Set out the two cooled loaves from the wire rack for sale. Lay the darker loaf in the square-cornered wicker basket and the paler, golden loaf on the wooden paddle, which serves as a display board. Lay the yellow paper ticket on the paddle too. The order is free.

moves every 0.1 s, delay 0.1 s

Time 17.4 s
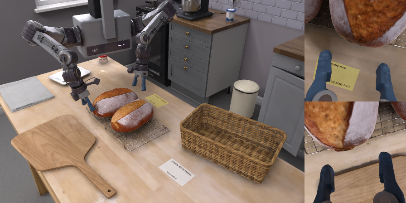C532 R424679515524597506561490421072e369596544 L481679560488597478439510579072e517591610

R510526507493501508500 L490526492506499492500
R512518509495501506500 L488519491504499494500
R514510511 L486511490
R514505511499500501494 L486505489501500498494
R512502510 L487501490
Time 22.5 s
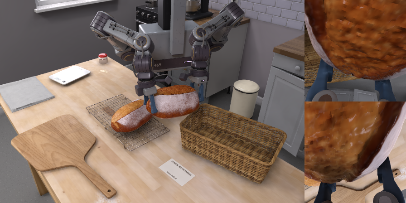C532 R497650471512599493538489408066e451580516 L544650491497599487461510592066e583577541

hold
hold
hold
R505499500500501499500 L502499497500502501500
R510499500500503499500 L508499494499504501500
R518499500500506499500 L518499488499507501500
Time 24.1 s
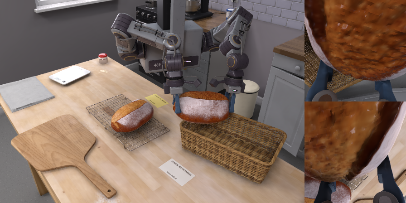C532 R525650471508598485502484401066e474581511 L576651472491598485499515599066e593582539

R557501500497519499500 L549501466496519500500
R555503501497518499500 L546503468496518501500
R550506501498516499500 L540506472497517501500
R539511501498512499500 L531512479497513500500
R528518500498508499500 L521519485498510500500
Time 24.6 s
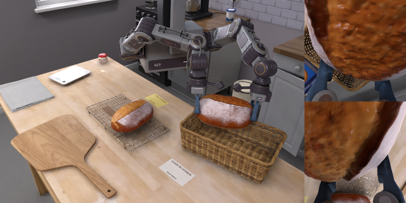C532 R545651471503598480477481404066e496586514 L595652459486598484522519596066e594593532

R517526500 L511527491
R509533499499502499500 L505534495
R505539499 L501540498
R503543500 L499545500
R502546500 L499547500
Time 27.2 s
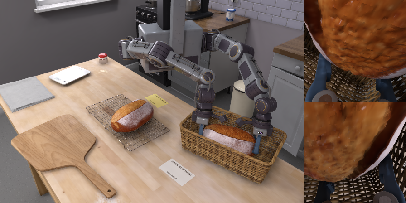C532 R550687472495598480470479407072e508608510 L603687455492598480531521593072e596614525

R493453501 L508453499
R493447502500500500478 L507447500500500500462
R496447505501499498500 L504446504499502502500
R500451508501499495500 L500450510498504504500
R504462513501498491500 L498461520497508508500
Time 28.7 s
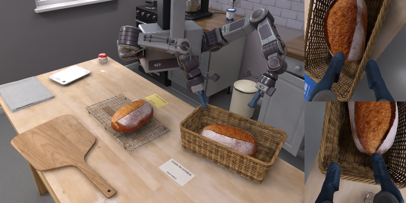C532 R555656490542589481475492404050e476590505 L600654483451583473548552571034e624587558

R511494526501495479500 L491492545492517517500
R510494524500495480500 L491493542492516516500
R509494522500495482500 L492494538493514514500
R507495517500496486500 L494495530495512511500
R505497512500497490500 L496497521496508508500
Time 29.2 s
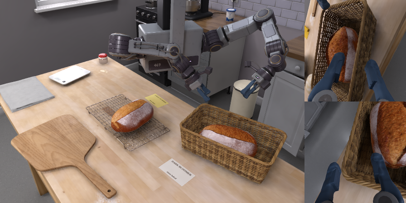C532 R560654500567573485480498402050e467596501 L597651500429567478549569553034e634592573

L498499512498505505500
R501500503
hold
hold
hold
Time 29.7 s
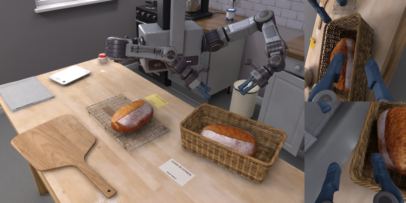C532 R561653503573567487483499402050e464599501 L596651505423561481548574547034e636594577

B498498502
B494493508
B487487516
B480480524
B474473531
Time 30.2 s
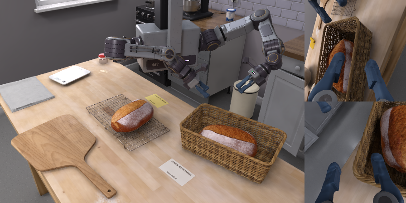C532 R559653507573567489486499401050e463599501 L594651510424561478546574548034e633595582

B469467538
B464462545
B460457550
B458454553
B456451556
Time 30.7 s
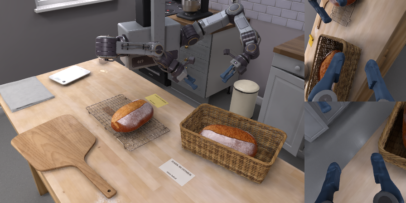C532 R546653527574567501502500400050e453599505 L580651536428561466538574555034e609595611

B455450558
L499500500 B455450558
B455451556
B457453554
B460456551
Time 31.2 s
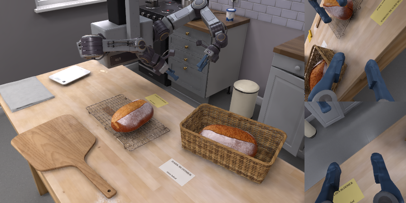C532 R525653549572567517524499403050e439599508 L555651565438561451525575562034e568595645

B463460547
B467464542
B472470535
B478477528
B484484520
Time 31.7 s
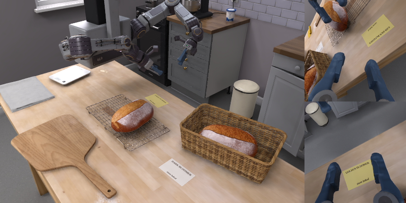C532 R506653562568567529539499408050e427599507 L534651583446561442514575565034e531595664

B490491511
hold
hold
hold
hold
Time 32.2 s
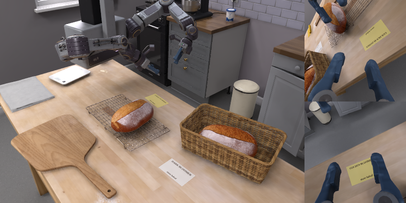C532 R503653564568567531542499409050e425599507 L530651586448561441513574566034e522595668

hold
hold
R500504500 L500504500499501500500
R500509500 L500510500497502501500
R500520500 L501522501493504502500
R500529500 L502533501489506502500
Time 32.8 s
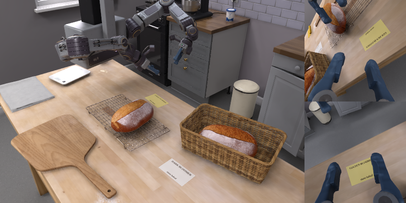C532 R503654564568567531542499409050e425599507 L530652586447560440513575565034e523595668

R500539500 L502544501486507503500
R499546499 L502551501484508504500
R499550499 L503555502482509504500
R499551499 L503557502481510504500
R499551499 L502557502481510504500
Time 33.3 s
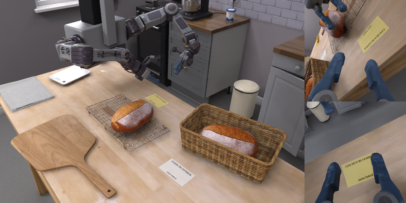C532 R503669564567567531542499409050e428609506 L531668586438546437515586548034e529607664

R499550499 L501557502482509504500
R499546499 L499554501483509503500
R499541500501500500500 L496550500484508503500
R500533499 L494543497486507503500
R500526500 L492536496488505503500
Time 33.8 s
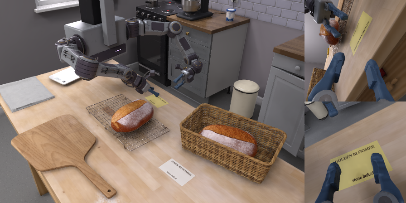C532 R503688564567567531542500409050e431622505 L531689586427527437515596524034e532632655

R500519500 L493526496491503502500
R500512500 L494518497494502501500
R499507500
R500503500
hold
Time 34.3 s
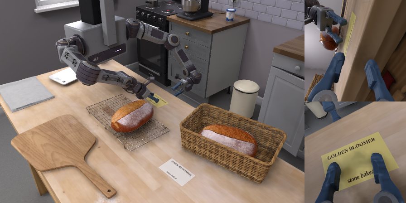C532 R503696564567567531542500409050e431628506 L529700585423518439514598511034e529648650

hold
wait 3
R500502500
R500504500
R500506500
R500507500
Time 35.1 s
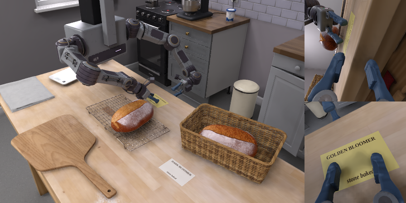C532 R503696564567567531542500409050e432628506 L528700585423518438514598511034e529648650

R500507500
R500507500
R500500500
hold
hold
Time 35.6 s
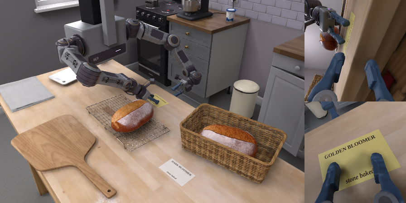C532 R503698564568567531542500409050e432629506 L529700585423518438514598511034e529648649

hold
hold
hold
R504500504
R510500508500499500500
R517500514
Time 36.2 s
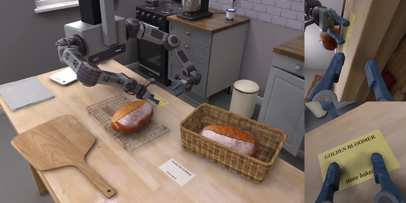C532 R503698564567567531542500409050e432629506 L528700585423518438514598511034e529648650

R523500518500498500500
R526500521500498500500
R528500523500497500500
R529500524
R530501524500497500500
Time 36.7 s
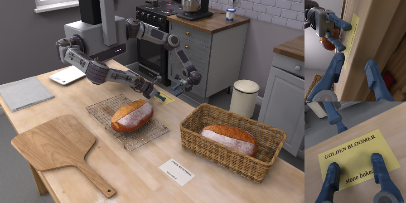C532 R513698571566567533545500411050e440630513 L528700585423518438514598511034e529648649

R528501523
R526500521500498500500 L500500500500500500466
R521500518500498500500
R516500513
R510501508
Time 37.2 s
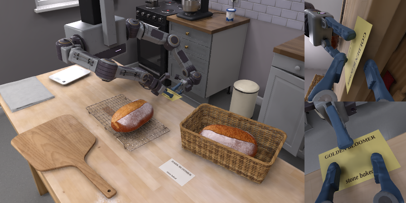C532 R523698580565567535548500412050e448632523 L528700585423518438514598511026e529648649

hold
hold
hold
hold
R499498500
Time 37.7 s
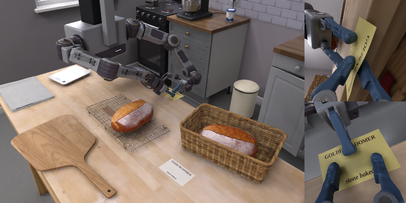C532 R525698581565567536548500412050e450632525 L528700585423518438514598511001e529648649

R498495498
R494486495 L500497501
R489478491 L501494501
R483467486 L502487501500499500500
R479460482 L502479501500498500500
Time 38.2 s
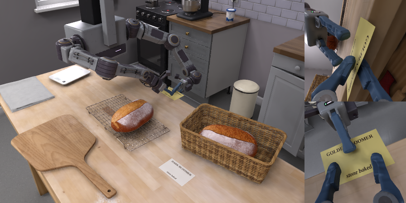C532 R523693580565567536548500412050e448630523 L529699585423518438514598511001e529647650

R477455481500501500500 L502470501501495500500
R478454482500502500500 L503462500502491500500
R482456486500503500500 L503455499502486500500
R486458489500503501500 L502451498503481500500
R489459491500504501500 L501448498503478500500
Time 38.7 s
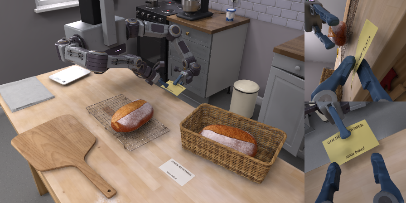C532 R515676573566567534545500411050e441618514 L530686585431520431513598515001e532635657

R490460492500504501500 L501447498504476500500
R491462491500505501500 L500448497504476500500
R492463489499505500460 L499450494504476500500
R493467484499505501460 L496456487503477500500
R494472478500505501460 L494464478503477500500
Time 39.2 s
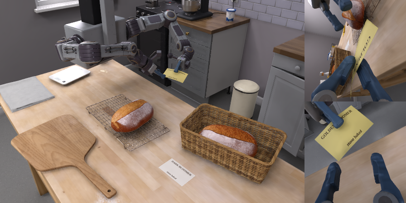C532 R511661569568567530540500408048e435606511 L531665583457524413507597524001e526619676

R495479469500506501460 L491475467504477499500
R496485462500506500462 L490483459504477499500
R497489458500506500500 L489489454504476499500
R498491455500506500500 L488492451504476499500
R498492454500506501500 L488494449503475500500
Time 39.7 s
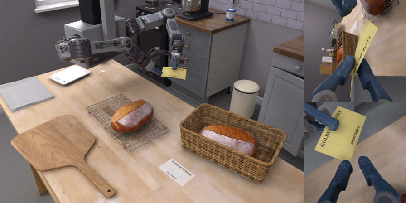C532 R509653556569568524533501406007e427601507 L527657569487530406499595530001e524616678

R498492454499506501500 L487494449503475500500e519477437
R498492453499506501500 L486495448503476500500e515476428
R498491453499506500500 L485495448503476500500e508474420
R497492453500505500500 L485495448503476500500e497469411
R497492453500506501500 L484494448503476500500e485468405
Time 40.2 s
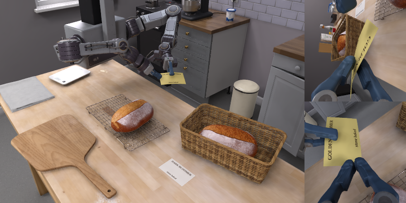C532 R508650537570569518525500403000e418601503 L523655549518536409489593535001e531606653

R497492454500506501500 L484493448503475499500e473472401
R498492455500506501500 L484492448502476499500
R498492457500505500500 L485491451501477499500
R498493462500505500500 L485492456501479500500
R498495470 L488494467502483500500
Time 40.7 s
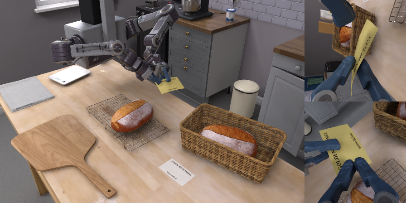C532 R507647519571569513518501402000e411601501 L518653530546539421480592534001e522597617

R499497480499503500500 L490497477502488501500
R500498489 L493500487501492501500
hold
L498501497
hold
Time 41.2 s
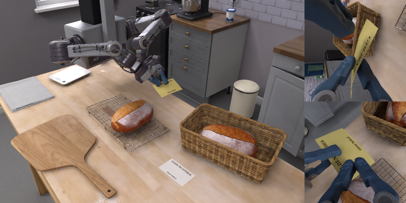C532 R507646512571569511515500401000e409601500 L515652522557540428475591532001e512599601

hold
hold
B499499500
B496495500
B491489500
B486482500
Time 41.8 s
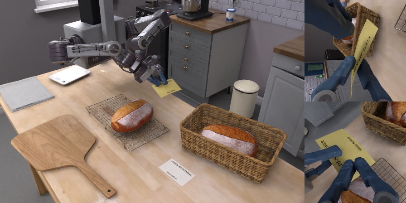C532 R506646512571569510515500401000e408601500 L514652522557541429475591532001e511599601

B481476500
B477471500
B473467500
B469462501
B466458501
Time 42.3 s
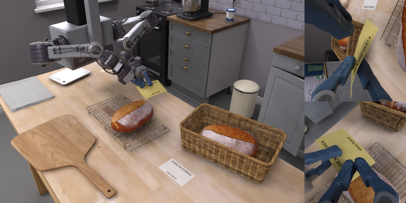C532 R486646509571569510515500401000e391601497 L494652518557541428475591532001e494599598

B463454500
B460451500
B458449500
B457447500
B457446500
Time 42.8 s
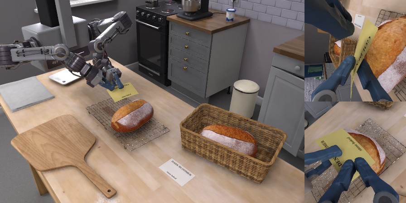C532 R453646503571569510515500401000e359601492 L461652513557541429475591532001e461599592

B456445501
B456445501
B456446500
B457447500
R500500500 B459449500
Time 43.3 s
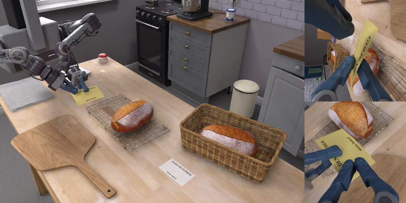C532 R415646497571569511515500401000e321601485 L423652506557541429475591532001e423599586

B461452501
B463455501
B466459500
B470463500
B474468500
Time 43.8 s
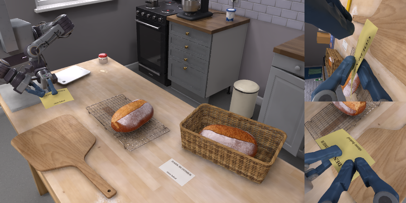C532 R383646491571569511515500401000e288601479 L391652501557541429475591532001e390599580

B478472500
B482478500
B487484500
B492490500
B496495500
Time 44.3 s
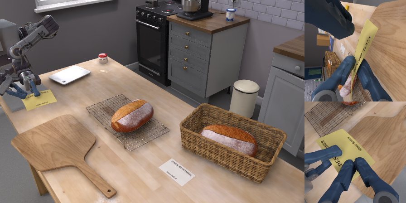C532 R367646489571569511515500401000e270601476 L375652498557541429475591532001e372599577

hold
hold
hold
hold
R501505500 L500504500
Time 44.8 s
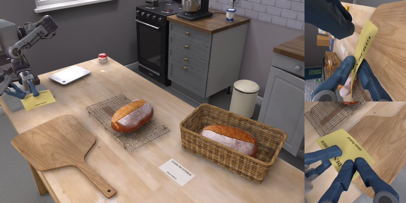C532 R366646489571569511515500401000e268601476 L374652498557541429475591532001e371599577

R504511501 L500510500
R508524502 L500522500
R512535502 L499533500
R516548503 L499544501
R518555503 L498551501
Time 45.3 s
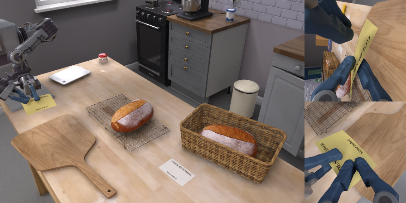C532 R369654489571570511515500401000e271604476 L374659498557541429475591532001e371602576

R519560504 L499554501
R519561504 L498555501
R516558503 L499551501
R513553503 L499546501
R508545502 L499538501
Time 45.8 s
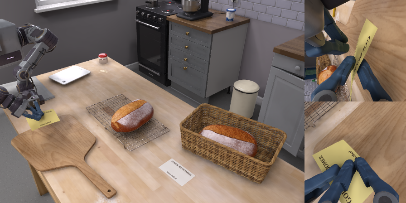C532 R376677490571570511515500401000e281615477 L374680498557541429475591532001e369614571

R505538501 L499531501
R502530500 L500523500
R501524500 L500515500
R500517500 L500508500
R500511500
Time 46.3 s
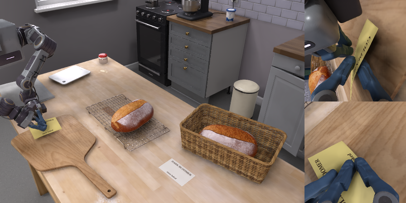C532 R378690491571569511515500401000e285624478 L374691498557540429475591532001e367621568

L500502500
hold
R500501500
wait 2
R500502500 L500500500500500500515
R500504500
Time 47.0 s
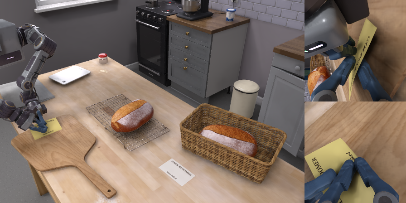C532 R378692491571569511515500401000e285626478 L374691498557541429475591532001e367621568

R500506500
R500507500
R500507500
R500500500 L500500500
hold
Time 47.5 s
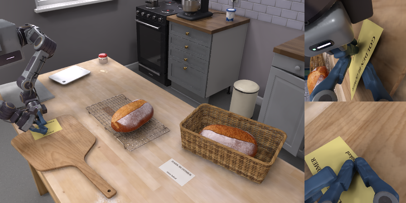C532 R378694490571569511515500401000e286627479 L374692498557541429475591532015e367621568

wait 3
R500499501
hold
hold
L500500500
L498500502
L496499505
R500500501 L492499510
